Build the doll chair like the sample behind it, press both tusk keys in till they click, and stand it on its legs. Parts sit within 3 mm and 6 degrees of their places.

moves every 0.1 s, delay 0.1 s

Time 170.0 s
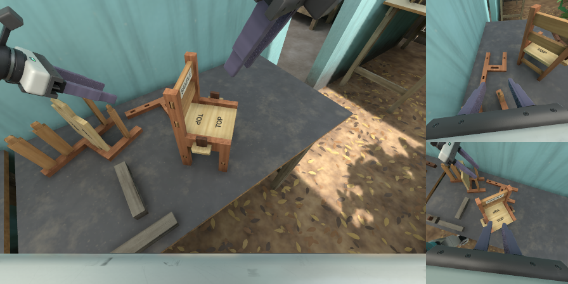C554 R511548321467589533572501570028e604495276 L429589353547575545570499429064e367534250 E500554

L531525520494505507500
L531525519494505507500
L531525519494504507500
L531525519494504507500
L531525518495504507500e538500539
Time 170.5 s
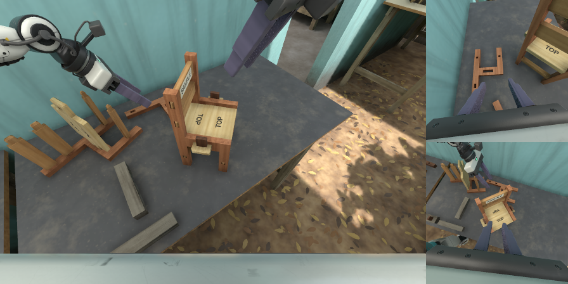C554 R511548321467589533572501570028e604495276 L446603364540586531563498422064e381533276 E500554

L532525518496503507500
L532524518496503507500
L532525517496503507500
L531524516496503507500
L526520513497502507500
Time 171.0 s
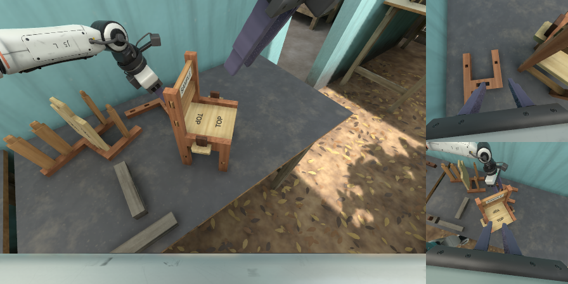C554 R511547321467589533572501570028e604495276 L464616374530593519558498418064e405536296 E500554

L519514509499501505500
L509507505
L502502502
hold
L500500500500500500500
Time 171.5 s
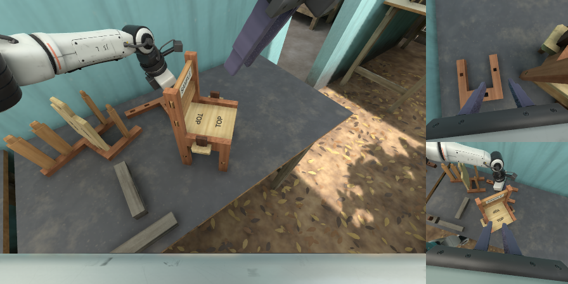C554 R511547321467589533572501570028e604495276 L471622377525595517556500417064e420540302 E500554

hold
hold
L500508501500500500482
L500516502
L501521502
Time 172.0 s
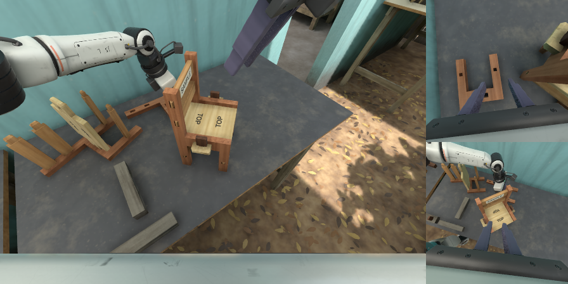C554 R511547321467589533572501570028e604495276 L471624377525595516556500417064e420541302 E500554

L502523503500499501500
L502520502
L501515501
L501508501
hold
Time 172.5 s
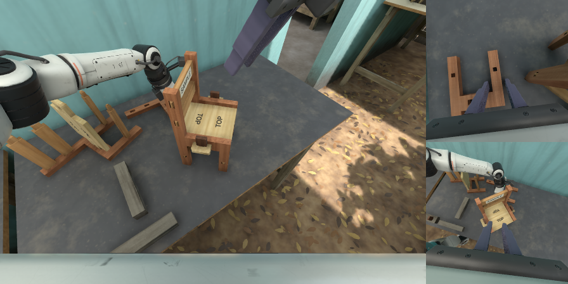C554 R511547321467589532572501570028e604495276 L472634378524596516557500418046e425547302 E500554

L500499500
L500499500500500500460
L500500500500500500460
L500500500500500500460
L500500500500500500460
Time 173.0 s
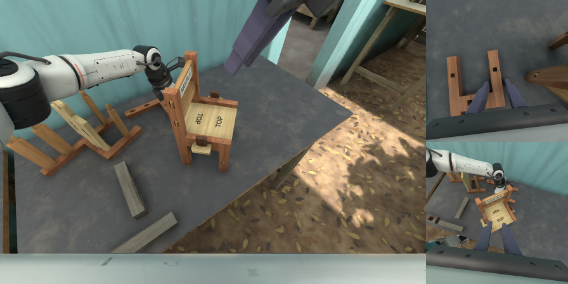C554 R511547321467589532572501570028e604495276 L472634378524596517557500418034e425548303 E500554

L499500500500500500473
hold
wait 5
L501490501
L501478501500500499500
L501464502
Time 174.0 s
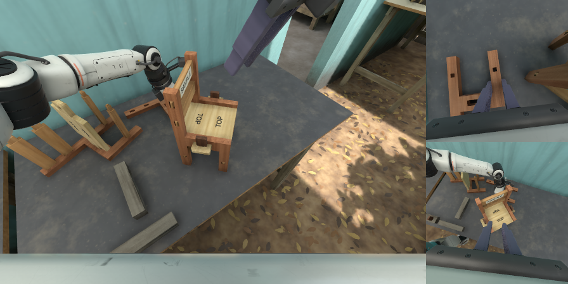C554 R511547321467589532572501570028e604495276 L472633378524596516557500418027e425547302 E500554

L501454502
L502446502500500500500
L502443502
L503442502
L505442502500499501500e508469498
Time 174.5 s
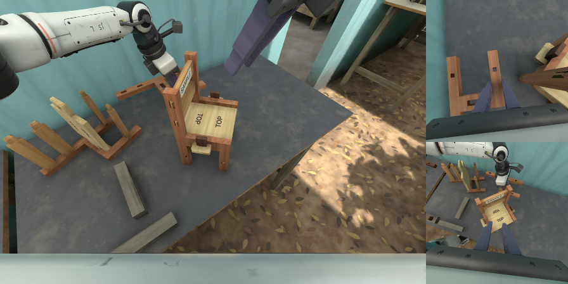C554 R511547321467589532572501570028e604495276 L473607379525595516557499418027e422534302 E500554

L507443501501499501500e510468498
L508443500502499501500
L508443500502498501500
L508443500503498502500
L508446499503499502500
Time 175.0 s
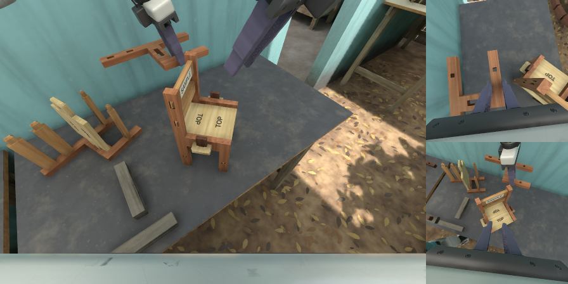C554 R511547321467589532572501570028e604495276 L476579380524595518559501419027e427518301 E500554

L507450499503499501500
L506460499503499501500
L505472499502499501500
L502486499
L500496500
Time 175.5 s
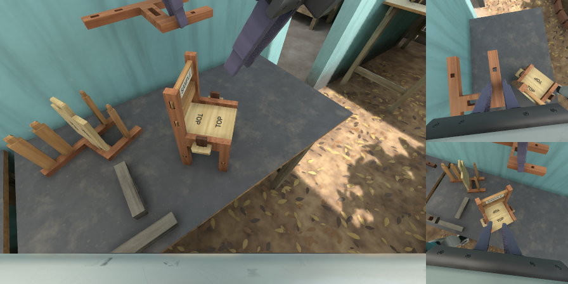C554 R511547321467589532572501570028e604495276 L480551379521595523561506421027e435507298 E500554

hold
L500500500501500501500
hold
L500499500
B500500499
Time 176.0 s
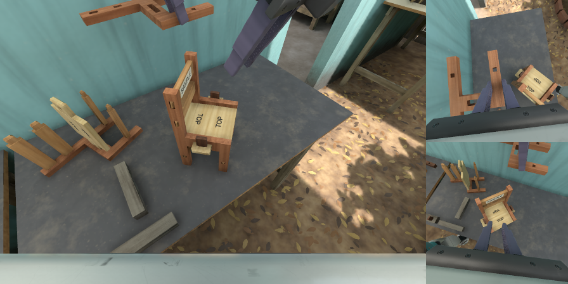C554 R511547321467589532572501570028e604495276 L480551379521595524561507421027e435507298 E500554

B499500495
B499500487
B498500477
R501500500 L502499500 B496500467
B495500459
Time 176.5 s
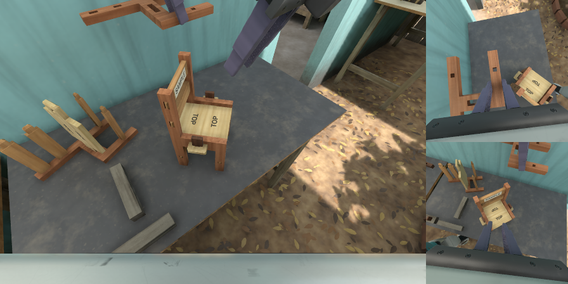C554 R511547321467589532572501570028e604495276 L480551379521595524561506421027e435507298 E500554

B495500451
R501500499 B494500444
R501500500 B493501438
L501499500 B492501432
B492500428
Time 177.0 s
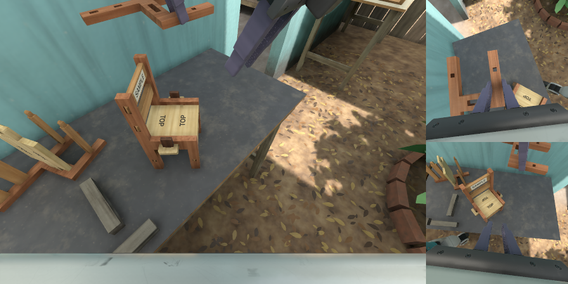C554 R512547321467589532572501570028e604495275 L480551379521595524561506421027e435507298 E500554

L501499500 B492500425
R501500500 L501499500 B492501422
B492501421
B491501422
B491501423
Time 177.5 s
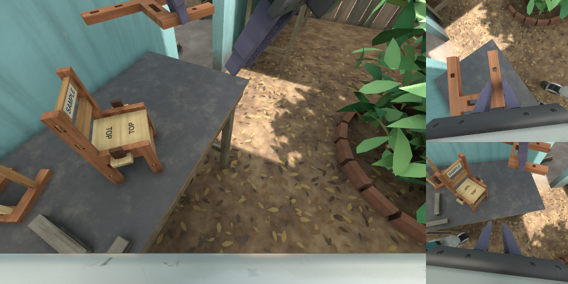C554 R512547321467589532572501570028e605496275 L481551379521595524561506421027e436507298 E500554

B492500426
B493500430
B493500434
B493501440
B494501447
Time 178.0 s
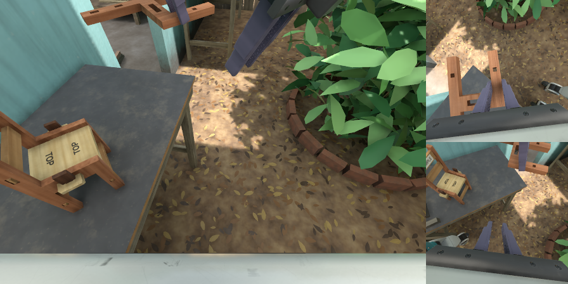C554 R512547321467589532572501570028e605496275 L481551379521595524561506421027e436507298 E500554

B495500454
R499500500 B496500462
L499499500 B497500471
L498499500 B498500480
B499500490
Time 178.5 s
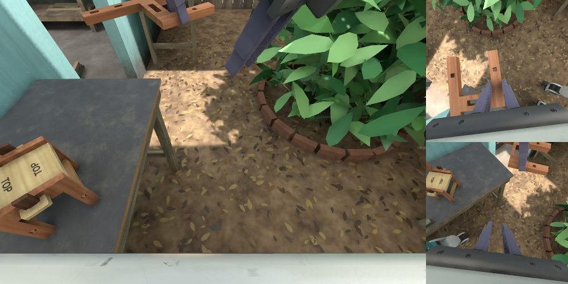C554 R511547321467589532572501570028e604496276 L481551379520595524561507421027e435507298 E500554

R499500500 L498500500 B497500502
B491500516
B481499532
R498499498 L498497498 B472499546
L498497498 B465498557
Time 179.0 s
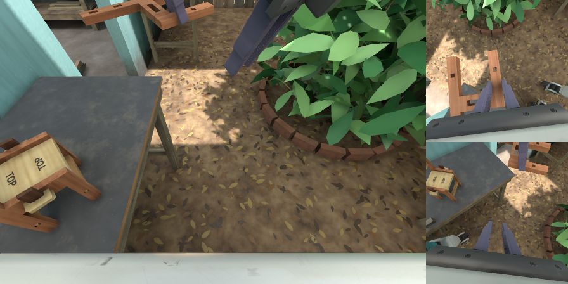C554 R511547321467589532572501570028e604495275 L480551379521595524561506421027e435507297 E500554

L498498499 B461498564
B459498567
B461498564
B466498556
B473498545
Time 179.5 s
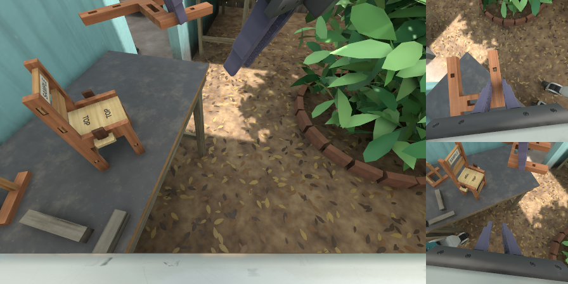C554 R511547321468589532572501570028e604495276 L480550379521595524561506421027e434507298 E500554

B482499531
L502500501 B491500515
L503501501 B498500507
L502501501 B502500511
R501500500 B502500521
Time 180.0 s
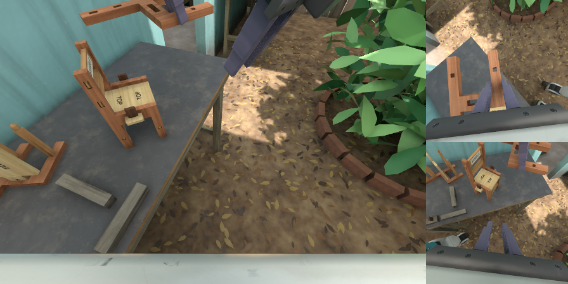C554 R511547321468589533572501570028e604495276 L480550379521595524561507421027e435507298 E500554

R499500500 L497499500 B501500532
B500500542
B501500550
R499500500 L499499500 B501500557
B501500564
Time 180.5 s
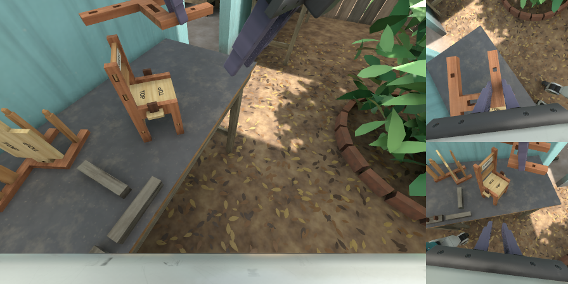C554 R511547321467589532572501570028e604495276 L480551379521595524561507421027e434507298 E500554

B502500570
B502501574
B502501576
L499499500 B502500577
B502500577
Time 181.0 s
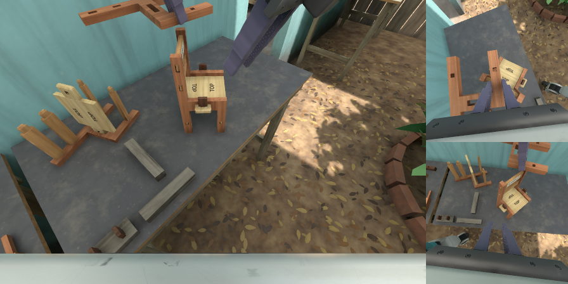C554 R511547321467589532572501570028e604495276 L480551379521595524561506421027e434507297 E500554

B502500575
B502500572
B501500569
B501500563
B502500556
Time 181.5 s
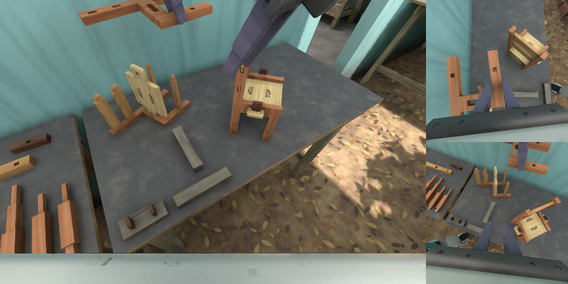C554 R511547321467589532572501570028e604495276 L480551379521595524561506421027e434507298 E500554

B502500548
L501500500 B501500540
B500500530
R501499499 L501499499 B500500520
L502499500 B500500510
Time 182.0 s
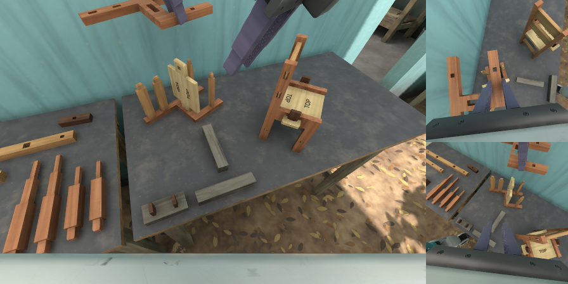C554 R511547321468589532572501570028e604495276 L480551379521595524561506421027e434507298 E500554

R502500500
hold
L500499500
hold
hold
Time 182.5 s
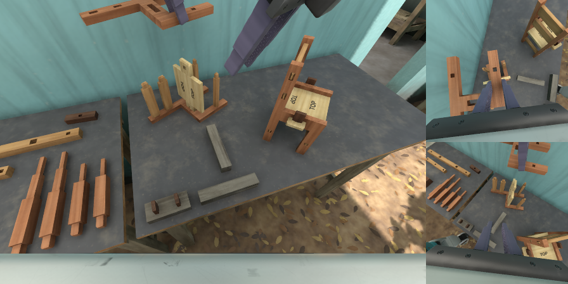C554 R511547321467589533572501570028e604495276 L480551379521595524561507421027e435507298 E500554

hold
R499504502498504503528 L505507500500499500500
R497509505495509506500 L511516501499498500500
R496515508491513509500 L518527502498497500500
R495519510489517512500 L523536502498497499500
R494522511488519514500 L524539502498497499500
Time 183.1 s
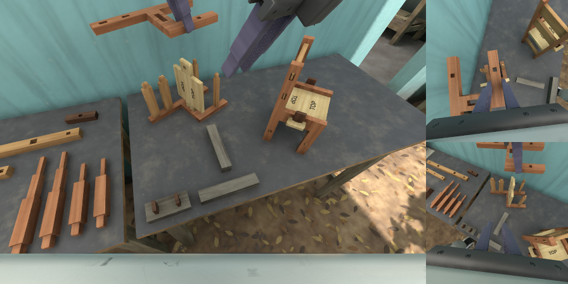C554 R510551323464588530579512560032e605498277 L485558380521595522563504423027e437510299 E500554

R493522511488520515500 L523537501498496499500
R494522512488520515500e506513504 L519528501
R493522512487520515500e504512504 L513518501500498500500
R493522511487520514500 L506509500
R494521511487520514500
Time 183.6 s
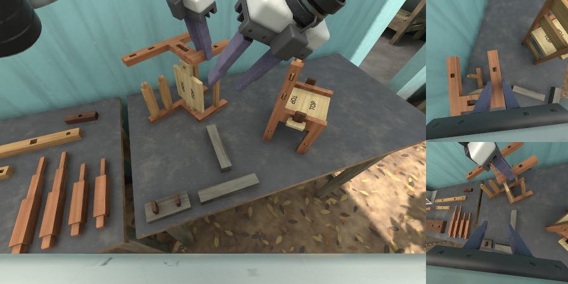C554 R506564330450583525587546520056e608506280 L496575380521596520568501426027e443519302 E500554

R494521512487520515500 L499499500500500500500
R494522512487520515500
R494522512487520514500
R494521512487519514500
R494521512486519515500e501512504
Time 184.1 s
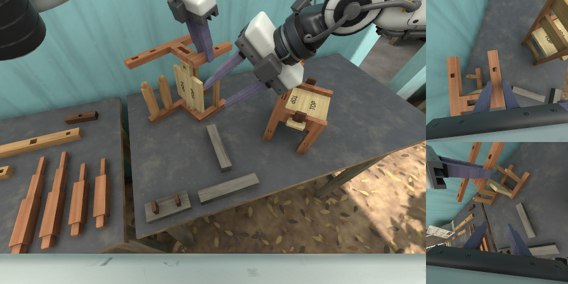C554 R503575336439575526572566478056e610514283 L496576380522595520568500427027e443519302 E500554

R495522513486520515500e500510504
R495521513486519515500e497511506
R495521513485518515500
R495521513485518515500
R496522514486518515500
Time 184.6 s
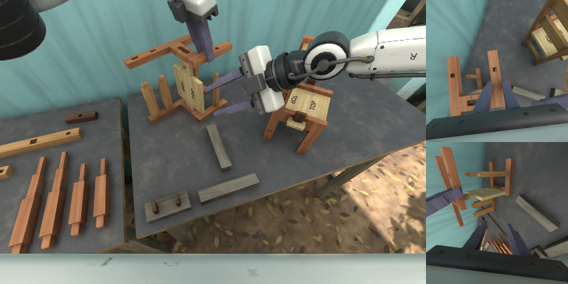C554 R500588344429563531531568434056e609521286 L496576380522596520568500427027e443519302 E500554

R496522514485518515500
R496522514484518515500
R496521517485519515500e476492514
R496521520485519514500e474497515
R497523523485520513500e478509514
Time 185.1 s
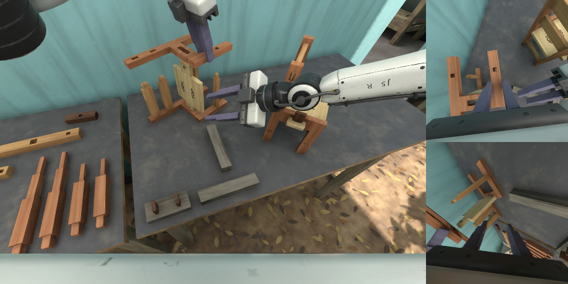C554 R497601352424552540486548413056e601523292 L496576380522596520568500427027e443519302 E500554

R495524524485520513500e481519513 L500499500
R493527527485520512500e476520514
R490528530486521510500e472522514
R486528530488520507500e465519514
R483526526489518505500e459514513
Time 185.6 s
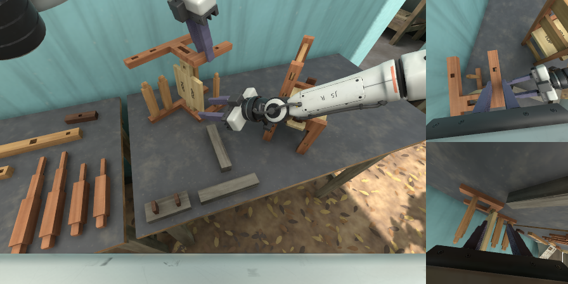C554 R493615367431548554445514418056e588533300 L496576380522596520568500427027e444519302 E500554

R485520519492515503500e465510509
R489514512495510501500e476508505
R494506506498505500500e487502502
Re495501501
hold
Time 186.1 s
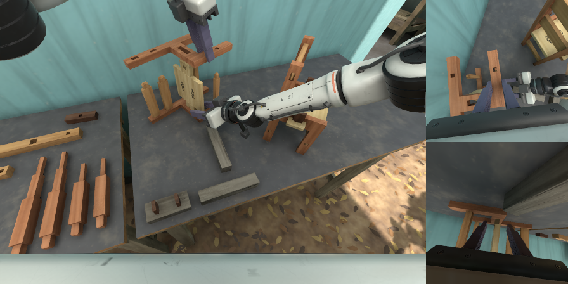C554 R487625376442552562427500432056e573539304 L496576380522596520568500427027e444519302 E500554

hold
R494505505
R489511511500500501500
R485514515
R485514517
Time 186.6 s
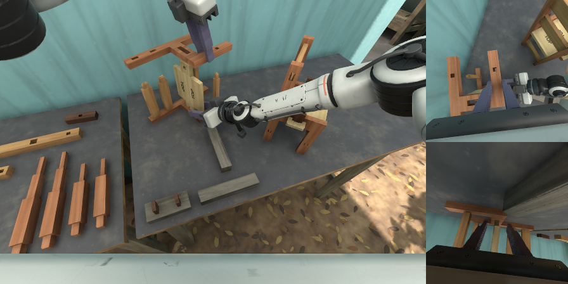C554 R484627379442552563427500432056e571543304 L496576380522596520568500427027e443519302 E500554

R486511514
R490508510
R495504505
hold
hold
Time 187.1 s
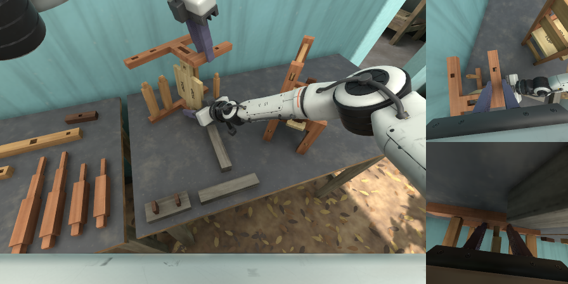C554 R478633385442552563426500432056e563552304 L496576380522596520568500427027e444519302 E500554

R500500500500500500460
R500500500500500500460
R500500499500500500460
hold
R500499500500500500460
R500499500500500500490
R500499500500500500490
